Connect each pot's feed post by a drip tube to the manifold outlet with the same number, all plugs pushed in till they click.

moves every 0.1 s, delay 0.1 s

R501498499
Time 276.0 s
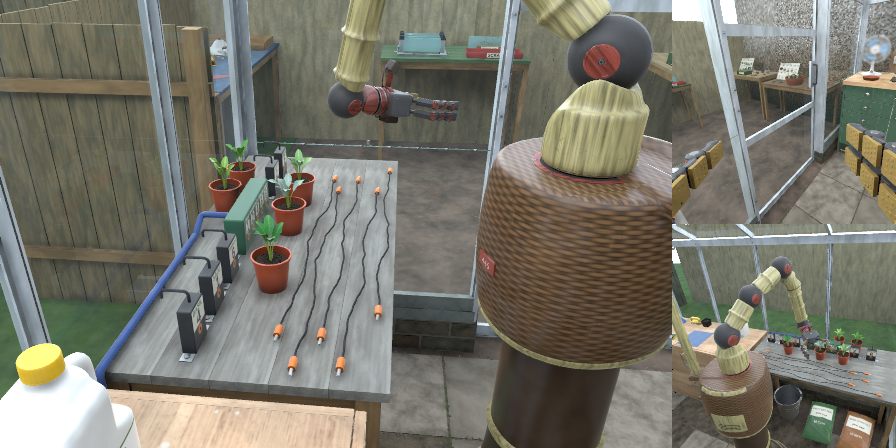C527 R558592595581518555556502417132e533481537

B499498498
B498492492
R502499500 B496483484
B494474476
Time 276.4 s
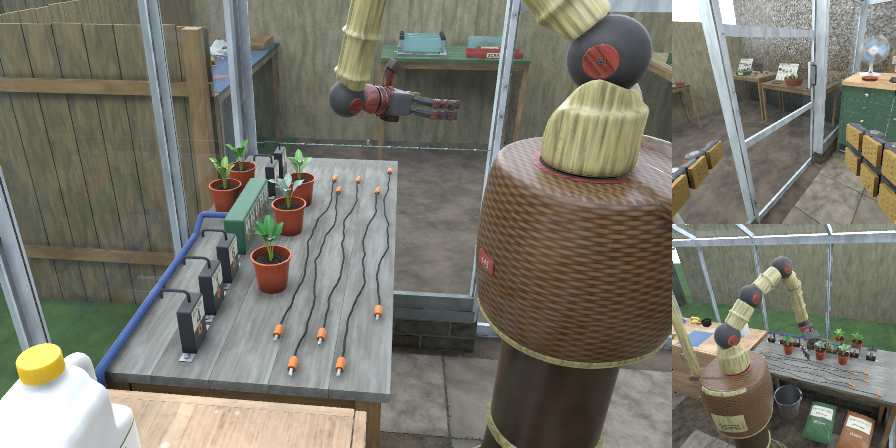C527 R560592597582518554555502416132e534481539

B492467470
B491462464
B490457459
B488454456
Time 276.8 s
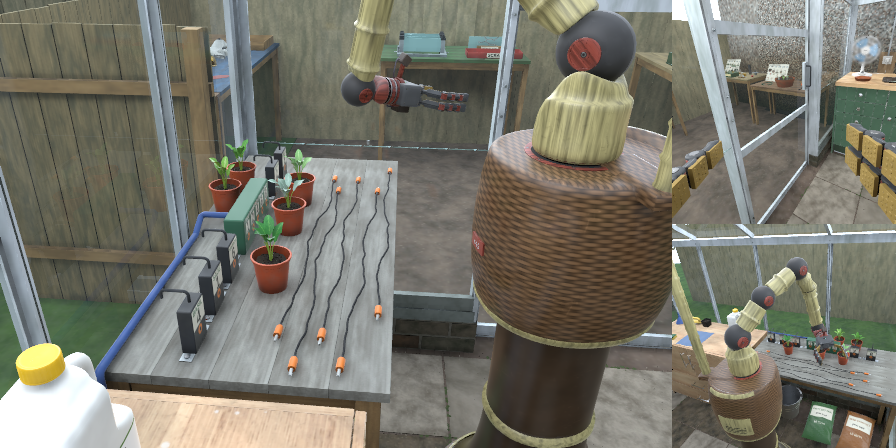C527 R571592618587518546546502411132e539482560

B487452455
B488453455
B489454457
B489458460
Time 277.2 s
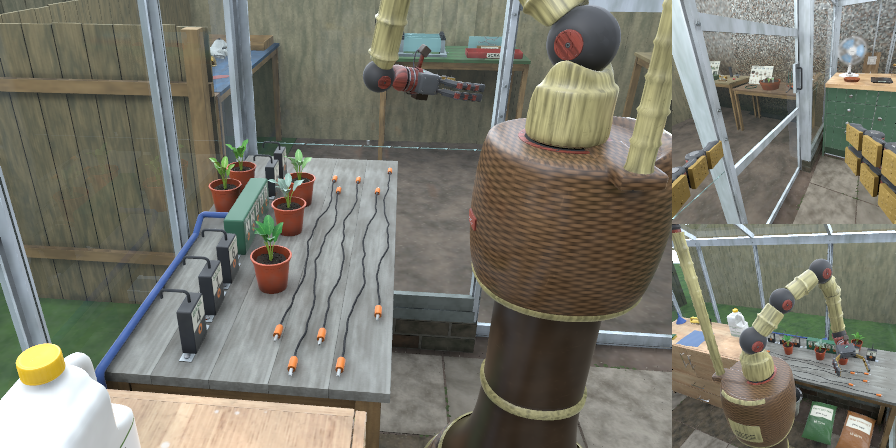C527 R590592643592518534534502406132e551481590

B490462465
B492469471
B495476478
B497485485
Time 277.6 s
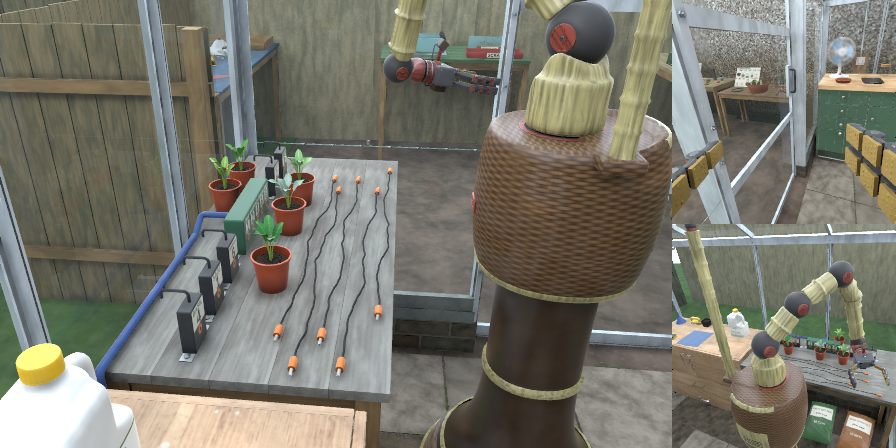C527 R606592661595518525525502403132e562481612

B498493493
hold
hold
hold
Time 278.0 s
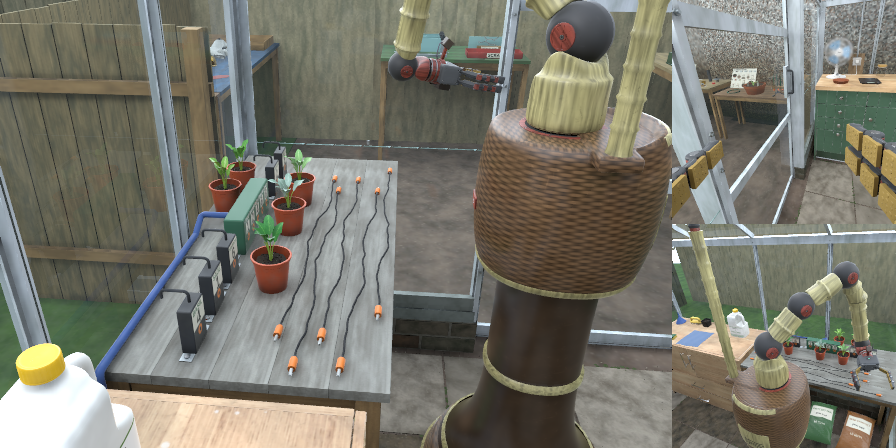C527 R609592663596518523523502403132e566481618

hold
R502499501
R500498499
R498497497501500501500
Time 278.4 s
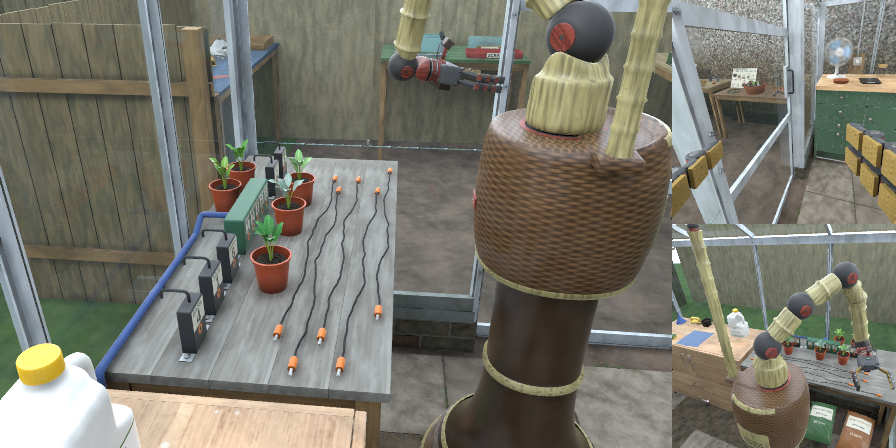C527 R609592664596518523523502403132e566481618

R495496495501500503500
R492496493501501505500
R489495492502501506500
R486494492503501507500
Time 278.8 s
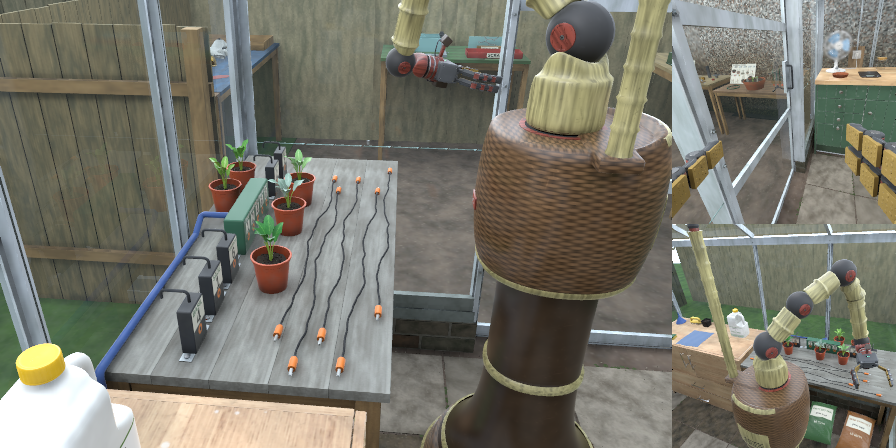C527 R606591662595522523522504403132e566479616

R482493490503501509500
R479492488503502511500
R475491486503502512500
R472491483504502513500
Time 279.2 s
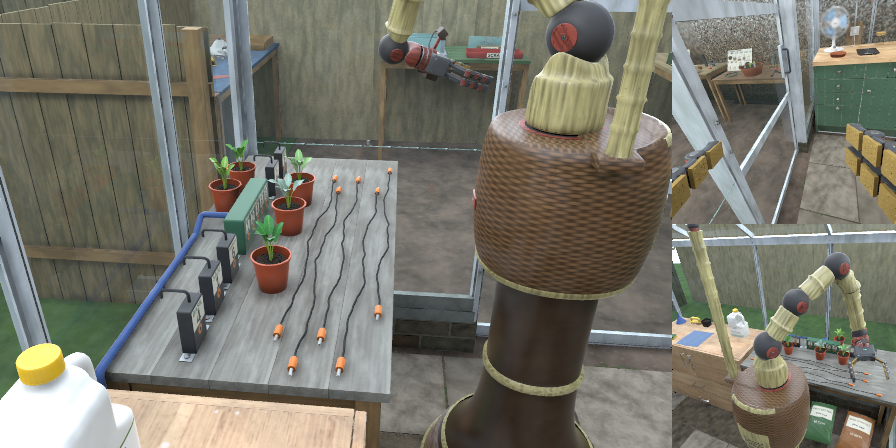C527 R596588657591536523519513403132e566470607

R469491481504502515500
R466490480504502517500
R463489478503502518500
R460488475503502519500
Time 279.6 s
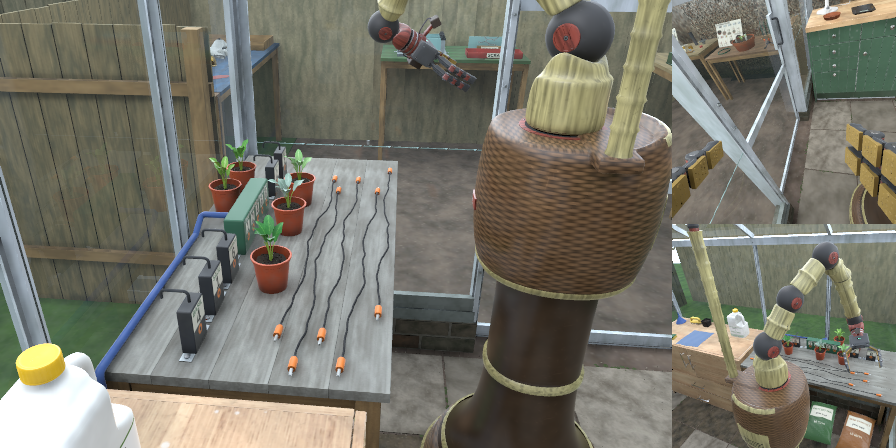C527 R584585650582552524514521403132e567462597

R457487473503502521500
R454485471503501522500
R453483469502501522500
R452482467501501523500
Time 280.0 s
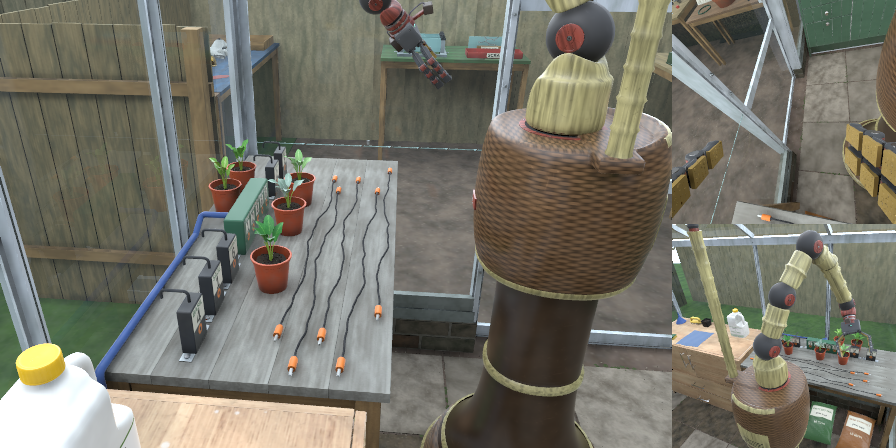C527 R565580639564572526506529404132e573450583

R450480466501501524500
R450477464500501524500
R451475461499501524500
R452473460499501524500
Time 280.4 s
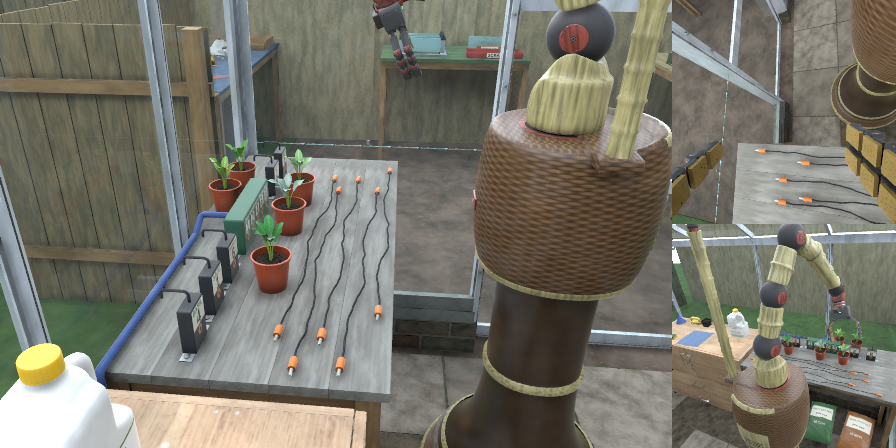C527 R544572624537589527495531405132e583441568

R454471460498501524500
R457468460497500523500
R461467460496500522500
R464466461496500521500
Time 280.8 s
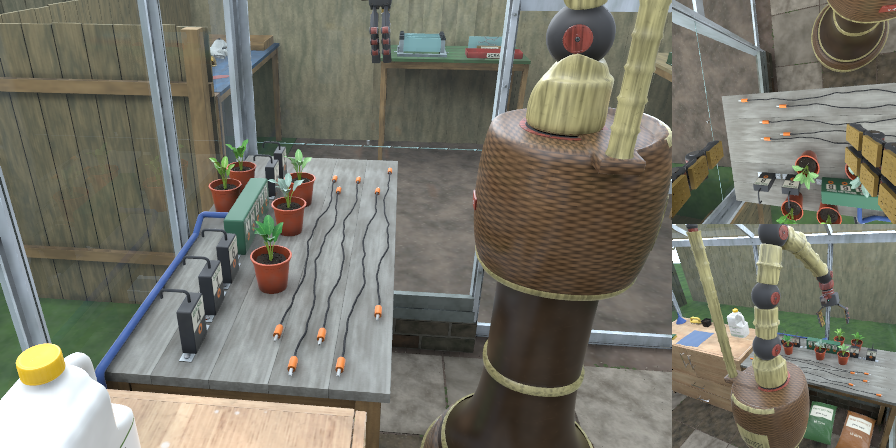C527 R525560607506597525485525405132e598435555

R467466462496500521500
R471466463496500519500
R476467466495499518500
R479468469495499516500
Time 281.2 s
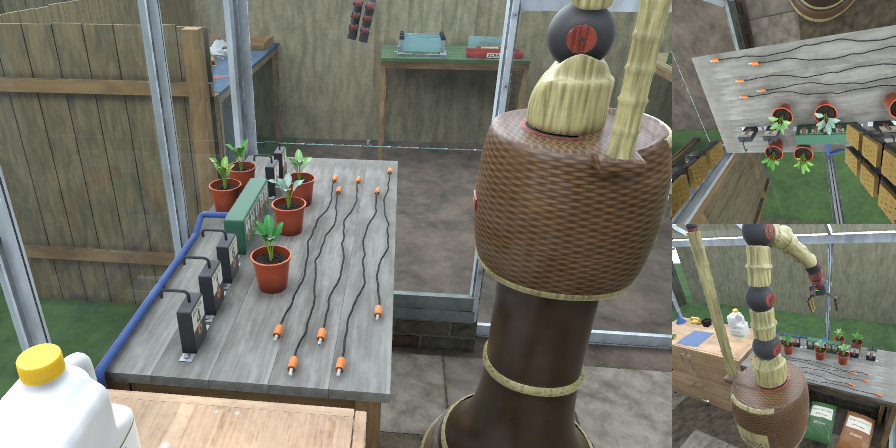C527 R510544589476595520479514403132e615432546

R483470472496499515500
R486472475496499513500
R489475479496500511500
R492479482496500509500
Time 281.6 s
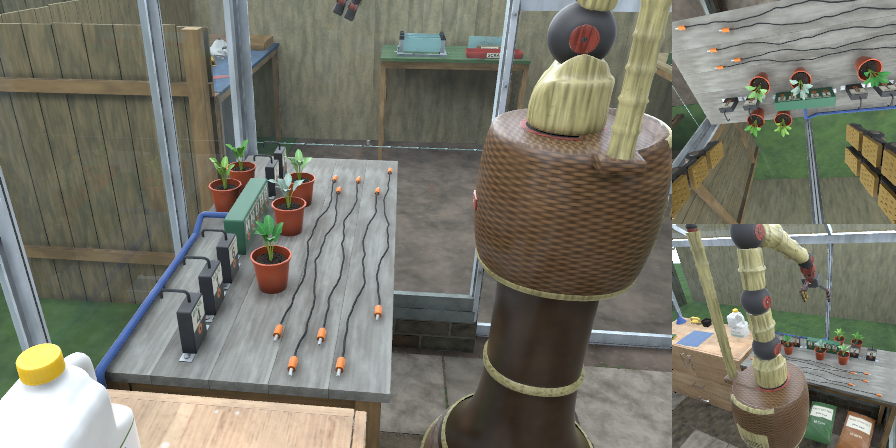C527 R504534579460590515477506403132e624431544

R495483486497499507500
R497487490498499505500
R498491494498500504500
hold
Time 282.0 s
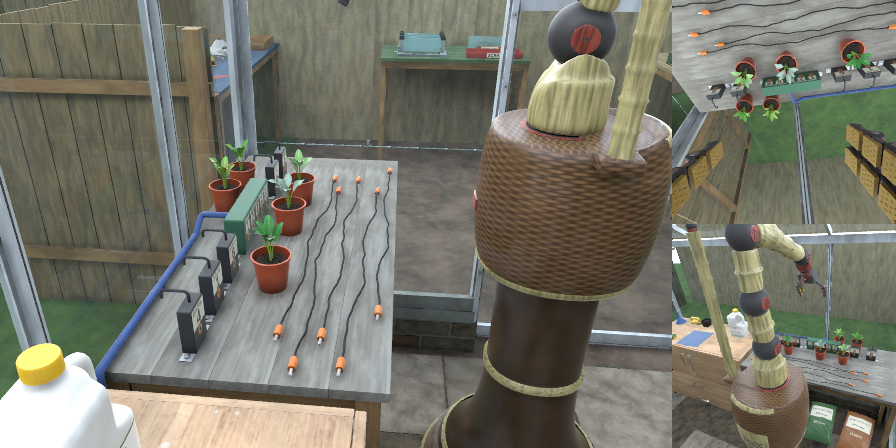C527 R501528573452587512477501403132e629432542

hold
hold
hold
hold
R504497501
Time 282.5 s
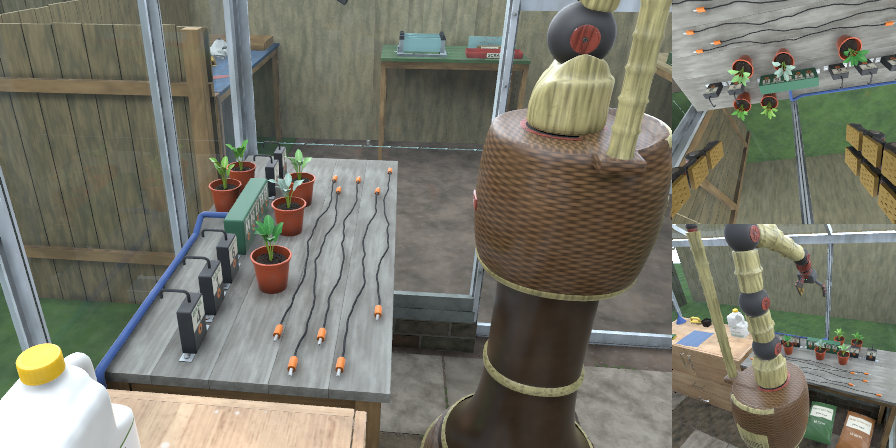C527 R501528573451586511477500403132e630432542

R504497502
hold
hold
hold
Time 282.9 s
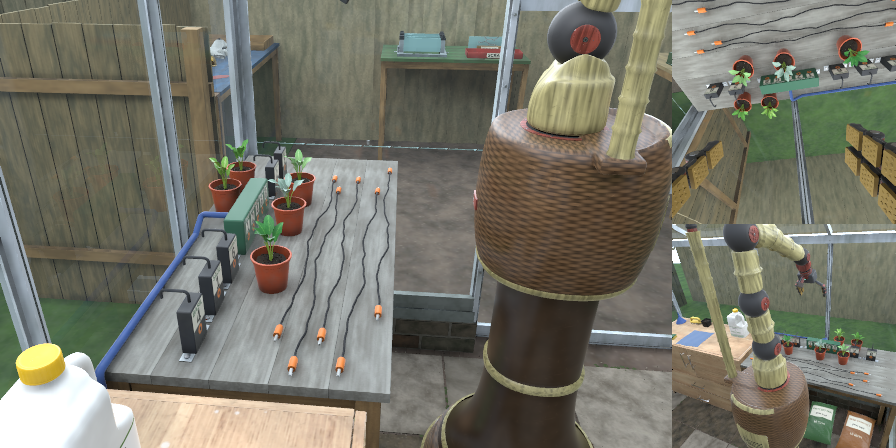C527 R501527573451586511477500403132e631432542

hold
R502501500
R502504501e498506501
R502508501e498511501
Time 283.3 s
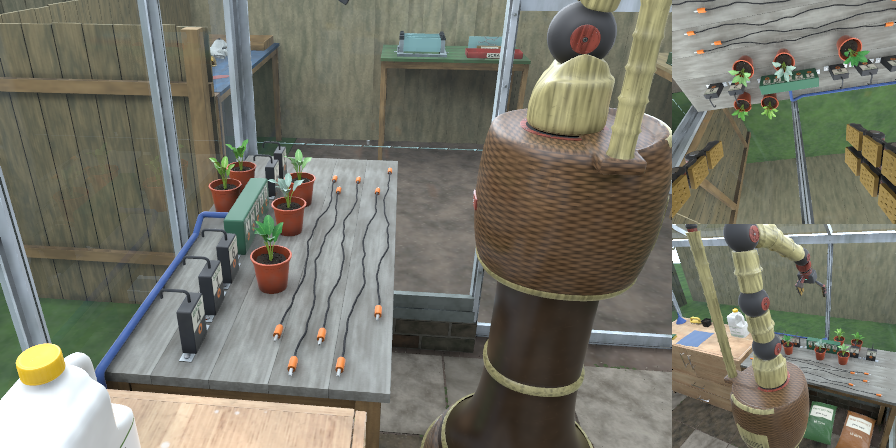C527 R501528573451586511477500403132e631432542

R502511501e498514501
R501514501e498516501
R501518501e498519501
R502522501e497521501
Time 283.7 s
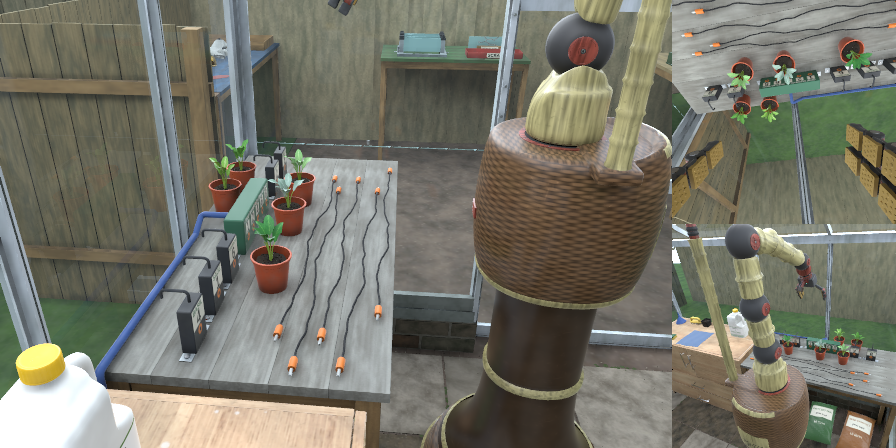C527 R501534573451586511477500403132e631437542

R502524500e496521501
R502524500e496521501
R501520501e497521501
R501519501e498521501
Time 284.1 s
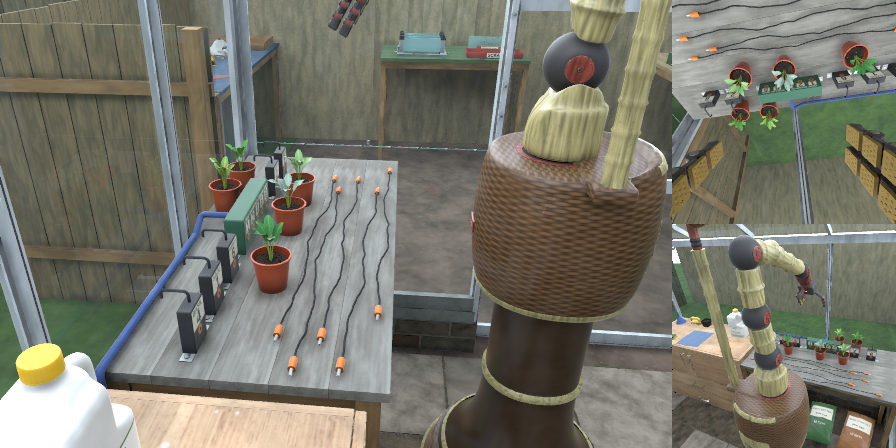C527 R501545573451586511477500403132e630446542

R501519501e498521501
R502520501e498521501
R502520501e498521501
R502519501e498521501
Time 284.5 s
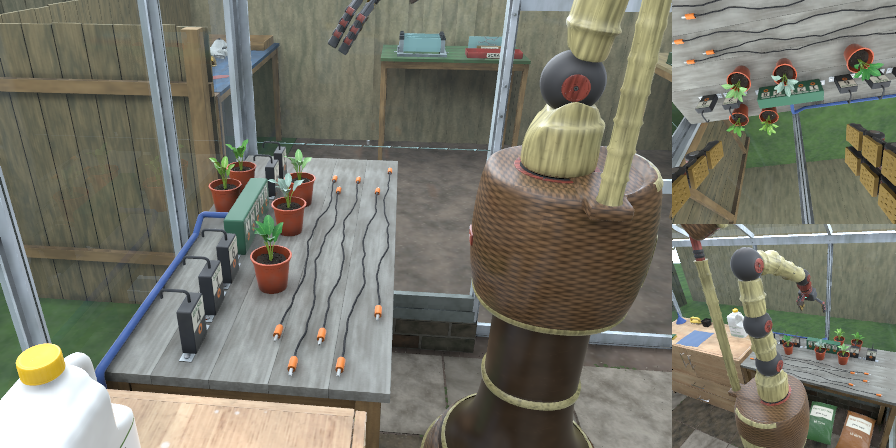C527 R501554573451586511477500403132e630455542

R501519501e498521501
R501518501e498521501
R501519500e498521501
R501520500e498521501
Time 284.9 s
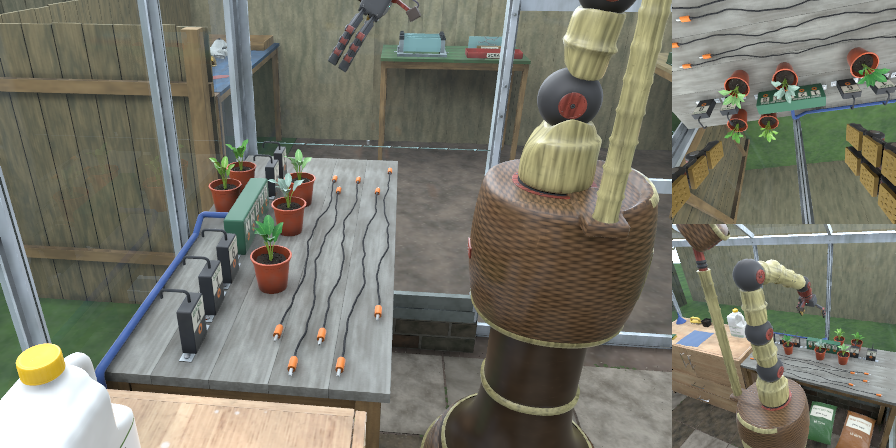C527 R501563573451586511477500403132e630466542

R502520501e498521501
R502519501e498521500
R502518501e498521500
R501520500e497521501
